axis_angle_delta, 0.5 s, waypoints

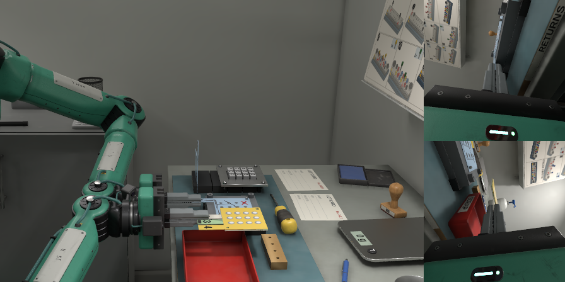R 572 -96 74, 100 0 0, 0 0 100, 0. L 570 56 41, 100 0 0, 0 0 -100, 0. Base. Camera 485 -1105 559, 10 95 -31, 100 -9 3

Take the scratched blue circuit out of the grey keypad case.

right position: 0.0 0.0 0.0; rotation: -0.06 -1.00 0.00 0.2
left position: 0.0 0.1 1.3; rotation: -0.02 -0.60 0.80 0.2; gripper: 0.3
base: 0.0 0.0 0.0
